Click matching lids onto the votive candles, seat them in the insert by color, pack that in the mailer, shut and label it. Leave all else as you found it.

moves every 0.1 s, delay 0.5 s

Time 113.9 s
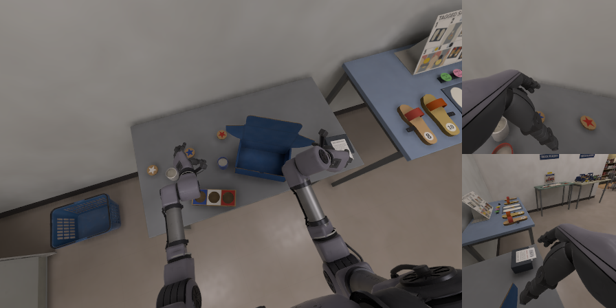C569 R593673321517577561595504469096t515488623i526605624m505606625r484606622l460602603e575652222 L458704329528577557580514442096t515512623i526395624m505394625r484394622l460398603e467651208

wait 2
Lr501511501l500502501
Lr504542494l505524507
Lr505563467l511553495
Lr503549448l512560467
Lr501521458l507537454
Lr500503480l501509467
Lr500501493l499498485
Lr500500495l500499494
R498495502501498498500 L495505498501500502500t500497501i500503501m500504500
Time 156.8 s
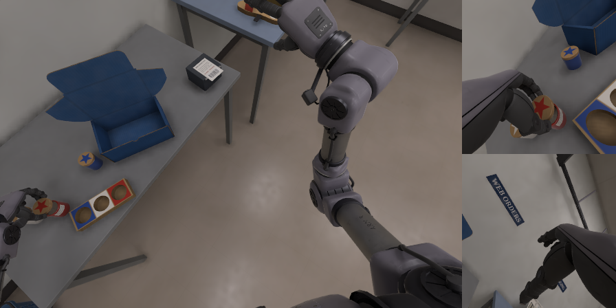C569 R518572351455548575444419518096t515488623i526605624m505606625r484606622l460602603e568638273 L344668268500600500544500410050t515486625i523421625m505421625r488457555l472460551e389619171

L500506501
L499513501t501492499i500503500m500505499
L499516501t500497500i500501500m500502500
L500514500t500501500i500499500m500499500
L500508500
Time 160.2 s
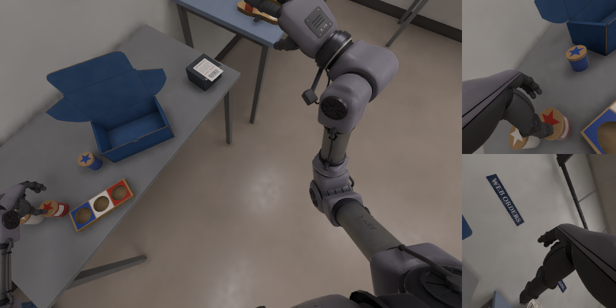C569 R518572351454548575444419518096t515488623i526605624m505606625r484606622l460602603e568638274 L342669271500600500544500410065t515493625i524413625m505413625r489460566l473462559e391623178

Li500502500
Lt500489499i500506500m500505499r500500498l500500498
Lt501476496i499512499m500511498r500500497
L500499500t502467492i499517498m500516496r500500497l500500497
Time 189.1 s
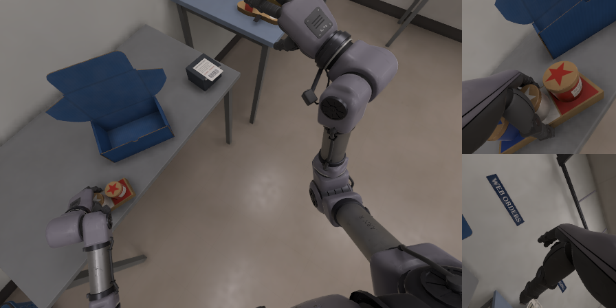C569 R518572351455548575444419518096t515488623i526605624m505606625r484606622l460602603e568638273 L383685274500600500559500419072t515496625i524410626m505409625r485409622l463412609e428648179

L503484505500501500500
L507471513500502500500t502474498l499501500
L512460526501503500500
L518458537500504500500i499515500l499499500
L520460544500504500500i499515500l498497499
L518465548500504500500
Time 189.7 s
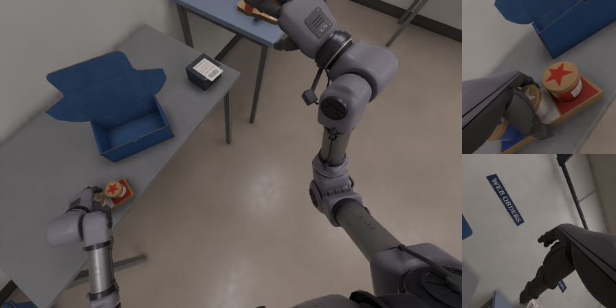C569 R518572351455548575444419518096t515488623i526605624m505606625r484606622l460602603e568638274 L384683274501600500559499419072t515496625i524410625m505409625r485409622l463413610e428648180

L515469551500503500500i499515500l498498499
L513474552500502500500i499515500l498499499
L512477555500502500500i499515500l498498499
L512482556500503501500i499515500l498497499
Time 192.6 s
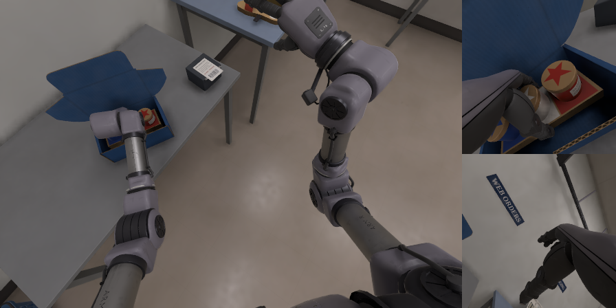C569 R518572351455548575444419518096t515488623i526605624m505606625r484606622l460602603e568638274 L403677345499600499544499410072t515496625i525409625m505409625r485409622l464414610e446628249

L500499500i500515500l498498499
Li500515500l498499499
L500501500t501483500i500510501m500504500r500503500l499499500
Lt500496500i500502500m500501500r500501500l500499500
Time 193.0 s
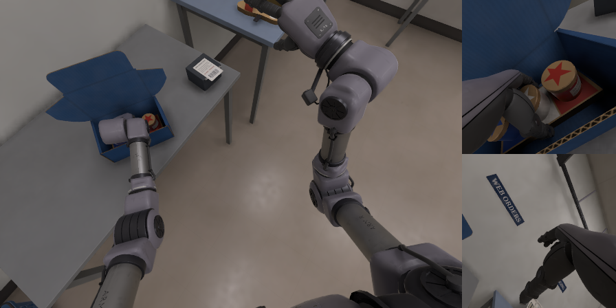C569 R518572351455548575444419518096t515488623i526605624m505606625r484606622l460602603e568638274 L403684345499600499544500410072t515496625i524409625m505409625r485409622l464414610e445628249

Lt500501500i500499500m500499500r500499500
Ll500499500
Li500499500m500499500r500499500l500498499
Lt500500501i500499500m500499500r500499500
Lt500502500i500498500m500497500r500497500l499496499
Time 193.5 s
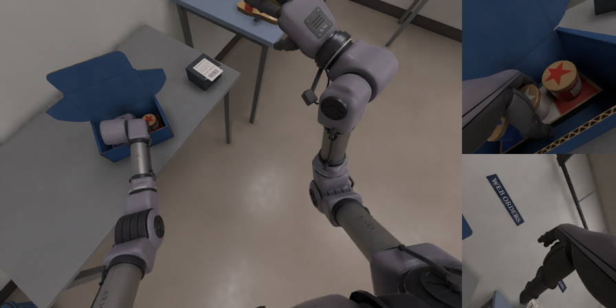C569 R518572351455548575444419518096t515488623i526605624m505606625r484606622l460602603e568638273 L403684345499600499544500410074t515498625i525408625m505408625r485409622l464413610e445628249

Lm500498500
Ll499494498
L500500500t500499500
Lt500499500l499497499
Li500499500
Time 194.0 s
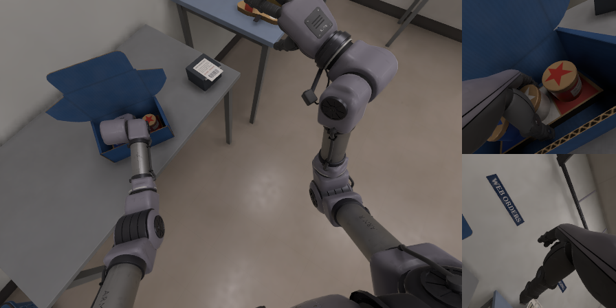C569 R518572351455548575444419518096t515488623i526605624m505606625r484606622l460602603e568638273 L403684345499600499544500410079t515500625i525406625m505406625r485407622l464414610e445628249

Lt500501500l499498499
L500496500t500504500i500497500m500498500r500498500l499497499
L500484500t500505500m500497500r500497500l499496498
L500470501i500498500m500497500
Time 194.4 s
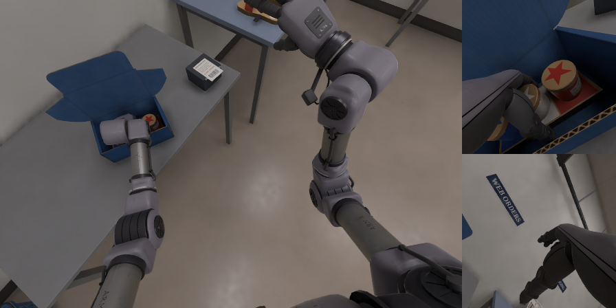C569 R518572351455548575444419518096t515488623i526605624m505606625r484606622l460602603e568638273 L403684345499600499544500410080t515500625i525406625m505405625r485405622l463409608e445628249

L500456501501500500500
L499447498503501499500t500498500i500503500m500503500r500503500l501503501
L499446492507502499500t500495500i499507500m500507500r501507500l501506502
L498452485511502499500t500492500i499509500m500509500r501509500l501506501
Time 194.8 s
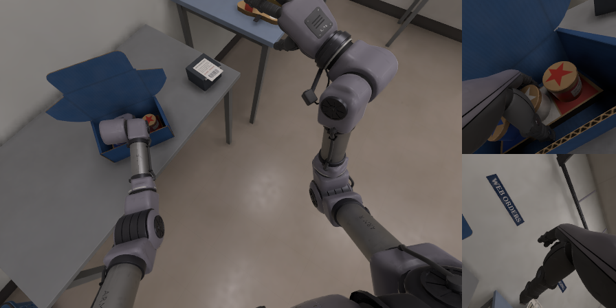C569 R518572351455548575444419518096t515488623i526605624m505606625r484606622l460602603e568638273 L403682345499600499544500410086t515503625i525403625m505403625r485403622l462406607e445629249

L498461479515503498500t500490500i499510500m500510500r501510500l501504500
L498467475518504498500t500490500i499505500m500505500r500505500l500501499
L498471473519504498500t500492500i500505500m500505500r500505500l500499499
L498472472519503498500t500498500i500504500m500504500r500504500l499497498
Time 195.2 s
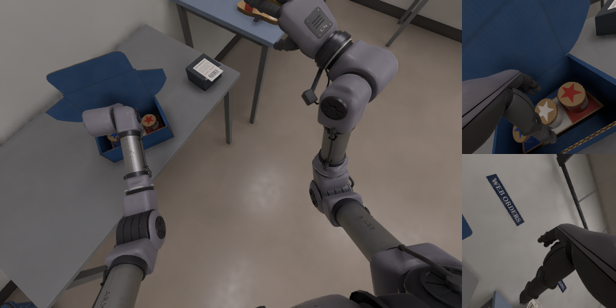C569 R518572351455548575444419518096t515488623i526605624m505606625r484606622l460602603e568638273 L403661344500600505543505410082t515502625i525406625m505405625r485406622l463412609e446630248

L497473473518503497500t500498500r500503500l499497498
L497473474519504497500t500496500i500503500l499498498
L497474476519504498500t500502500i500501500l499496498
L498477477518504498500t500500499
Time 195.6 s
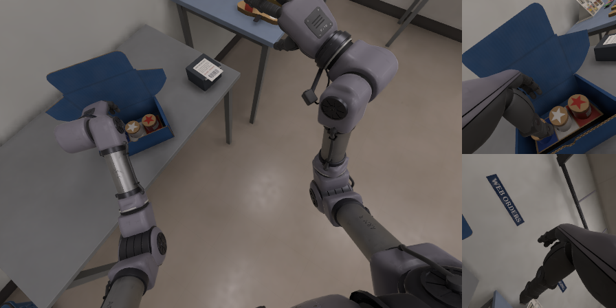C569 R518572351454548575444419518096t515488623i526605624m505606625r484606622l460602603e568638274 L402647336502596528539525412061t515491625i524415625m505414625r486415622l465419611e445639235

L499482482515503498500i500499500l500499499
L499488488510502498500
L500493494506501499500
hold
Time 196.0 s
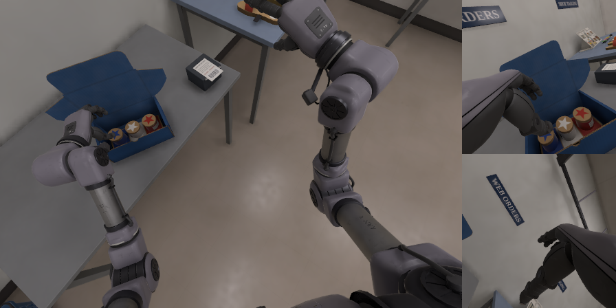C569 R518572351454548575444419518096t515488623i526605624m505606625r484606622l460602603e568638274 L401635326507585552536547419055t515488625i524419625m505417625r486417622l465418610e438646219

hold
hold
hold
hold
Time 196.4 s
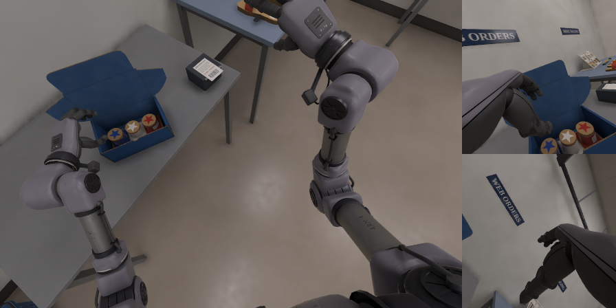C569 R518572351455548575444419518096t515488623i526605624m505606625r484606622l460602603e568638274 L401629321510576565535558426056t515489624i524418625m505418625r486417622l464417609e433648208

B504504502
B512512508
B522523516
L496498502 B531534523
B538541526
B541545529
